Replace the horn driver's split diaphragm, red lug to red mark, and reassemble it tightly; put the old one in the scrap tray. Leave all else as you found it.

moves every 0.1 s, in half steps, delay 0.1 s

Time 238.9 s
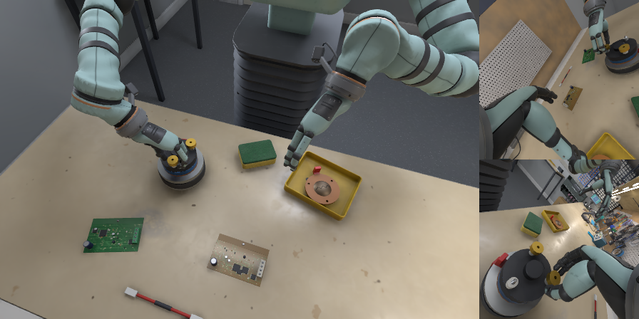C555 R461624333500600500596500471026t512520604i518558605m503558606e428569409 L531601326500600499563501577081t513516600i518405601m503405602e613584361

Rt500504500i500495500m500495500
Rt500501500i500499500m500499500
Rt501509497i500494498m500497498
Rt502516495i499489496m500495497
Rt502520493i499487495m500494497
R501496503500512500500
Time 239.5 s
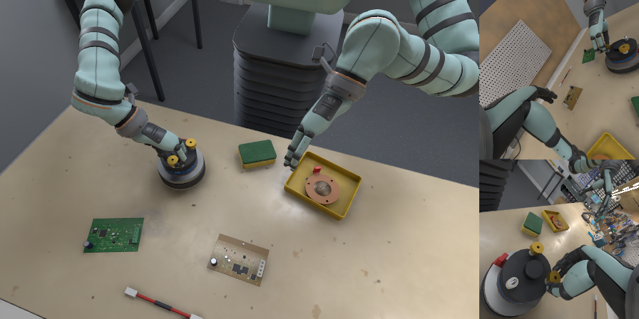C555 R461624333500600500596500471018t513524604i518555605m503554605e428569409 L531601326500600499563501577081t513516600i518405601m503405602e613584361

R501496503500532500500i499487496m501494498
R501496503500532500500
Rt504519494
hold
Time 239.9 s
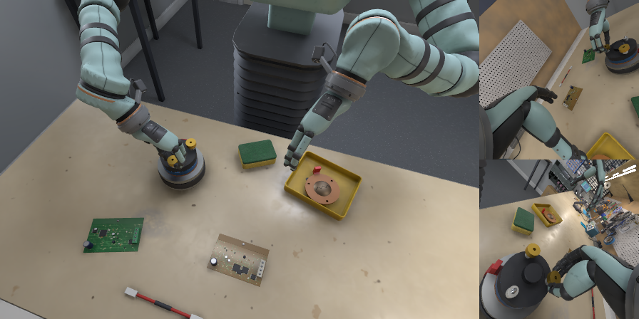C555 R461624334500600500589500455017t510524604i518554605m504554605e425568412 L531601326500600499563501577081t513516600i518405601m503405602e613584361

hold
R500496500499548502500
R500496500499586502500e463464530
R502494504498562499500t507519494
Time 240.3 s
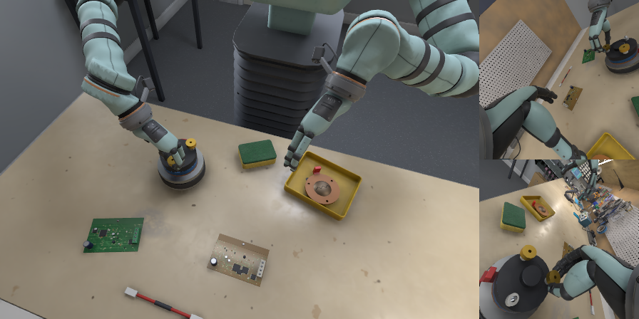C555 R461624333499600500576501435017t509524604i518555605m504553605e423567414 L531601326500600499563501577081t513516600i518405601m503405602e613584361

hold
hold
hold
Rt506515496i499490497m500495498
Rt502505499i500497499m500498499
